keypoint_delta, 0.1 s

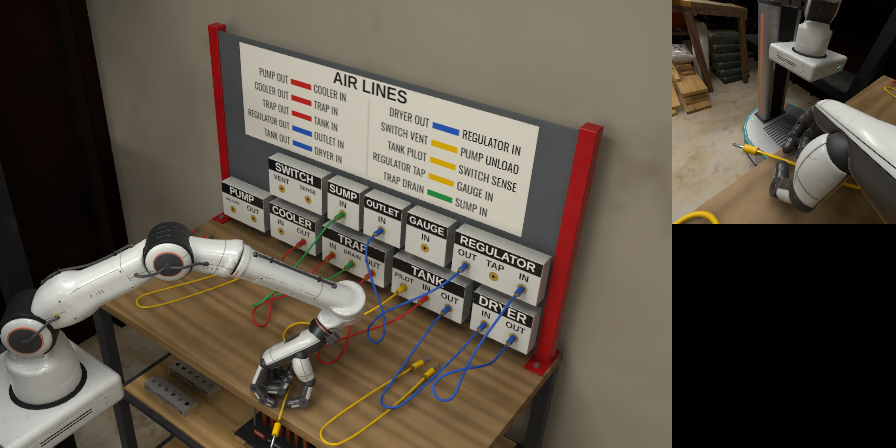R -122 1254 1204, -6 91 -42, -99 0 13, 5, tips 25 47 153, 26 86 155, 9 61 105, -14 57 93, -30 55 84. Base. Camera 1251, 0 53 85, 100 0 0

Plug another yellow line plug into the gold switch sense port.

R500500500505500499496500500t499499502i499500501m500500501r500500501l501500500 B500500500
